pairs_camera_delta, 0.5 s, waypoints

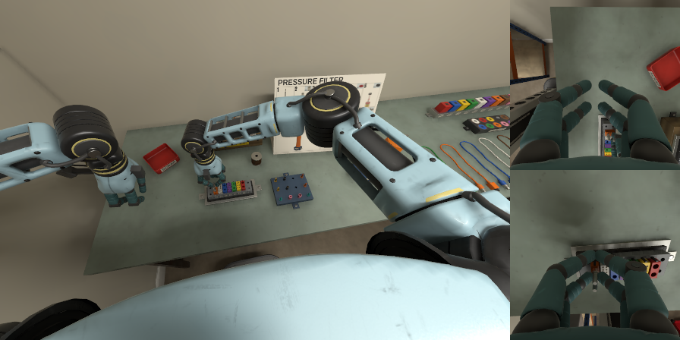R -148 35 616, -1 53 85, 99 -8 6, 0, tips 19 -6 131, 19 7 130, -19 10 131, -19 -10 131. L -320 62 447, -25 54 80, -16 -84 52, 9, tips 19 12 131, 19 -12 131, -19 -13 131, -19 12 131. Base. Head -11 58. Camera 615, 0 -52 -85

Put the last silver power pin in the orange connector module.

R: position x=+0 y=+0 z=+0 grip=+15 thumb thumb_x=+0 thumb_y=-9 thumb_z=+1 index index_x=+0 index_y=+8 index_z=+1 middle middle_x=+0 middle_y=+6 middle_z=+0 ring ring_x=+0 ring_y=-6 ring_z=+0 | L: position x=+0 y=+0 z=+0 rotation rx=+0.0 ry=-0.1 rz=+0.1 grip=-1 thumb thumb_x=+0 thumb_y=-1 thumb_z=-1 index index_x=+0 index_y=+0 index_z=+0 middle middle_x=+0 middle_y=+0 middle_z=+1 ring ring_x=+0 ring_y=+0 ring_z=+0 | base forward=+0 left=+0 turn_left=+0.0
